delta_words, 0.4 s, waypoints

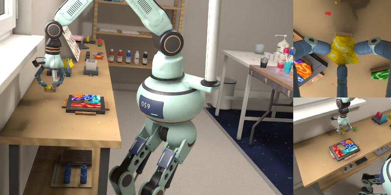R -366 449 1563, -1 100 0, -43 0 90, 40, tips 0 -27 133, 25 15 133, -25 14 132. Base. Camera 499, 3 28 96, 100 -10 0

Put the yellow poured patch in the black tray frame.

R right 69 up 18 near 30 ccw 29 close 15t500503499i497498499m503499499
